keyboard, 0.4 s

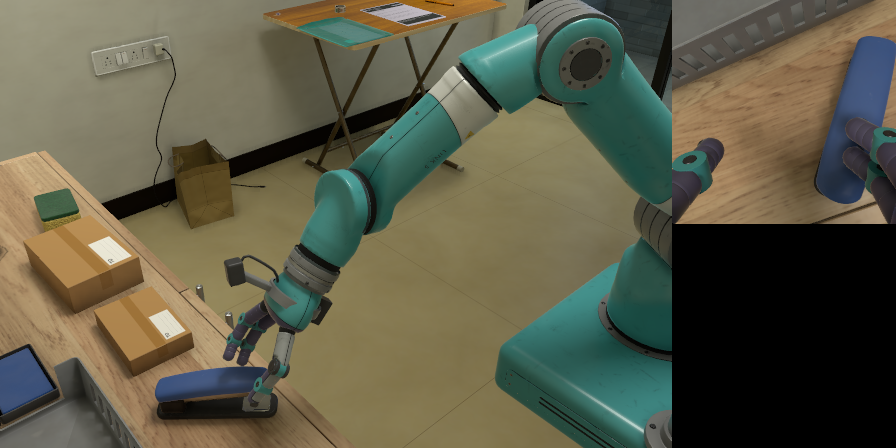R -103 532 516, -53 77 -36, -37 17 91, 69, tips 0 -42 122, 10 41 123, -10 41 123. Camera 630, 0 54 84, 100 1 0

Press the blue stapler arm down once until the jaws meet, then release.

> d3 f25
